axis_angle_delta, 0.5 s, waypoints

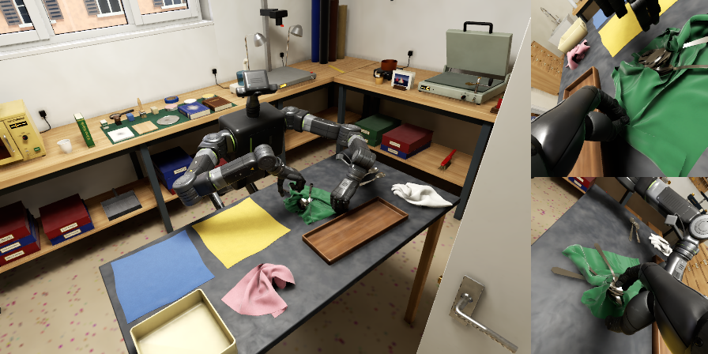R 445 -109 84, -1 -1 -100, 20 98 -1, 54, tips 15 13 124, 23 81 125, 6 83 125, -10 40 66, -22 39 59. L 594 16 14, 0 0 -100, 0 100 0, 0, tips 16 -49 122, 25 -52 125, 7 -49 124, -10 -43 56, -22 -42 51. Base. Camera 1252 -754 823, -70 46 -54, 59 80 -8

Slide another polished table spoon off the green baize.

right position: -0.9 5.6 -1.0; rotation: 0.02 0.00 -1.00 17.4; gripper: 2.0; thumb: 0.0 1.6 0.0; index: 0.0 -1.5 0.0; middle: 0.0 -1.9 0.0; ring: 0.0 0.0 0.0; little: 0.0 0.0 0.1
left position: 0.2 0.1 -0.8; rotation: 0.15 0.33 0.93 0.3; thumb: 0.4 -2.6 -1.5; index: -0.5 1.4 -0.7; middle: -0.2 1.3 -0.8; ring: 0.0 0.1 0.1; little: 0.0 0.0 0.0
base: 0.0 0.0 0.0
